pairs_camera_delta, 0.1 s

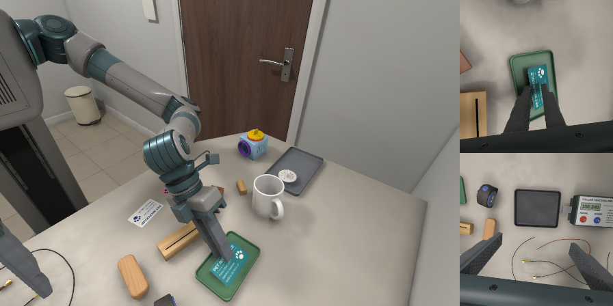R -279 191 240, -1 80 60, -70 42 -58, 128. L -17 222 514, 40 87 30, 71 -8 -70, 20. Camera 522, 1 -80 -60

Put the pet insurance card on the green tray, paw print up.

R: position x=+0 y=+0 z=+0 rotation rx=+0.0 ry=+0.0 rz=-0.1 | L: position x=-8 y=-7 z=+4 rotation rx=+1.4 ry=-1.5 rz=+1.9
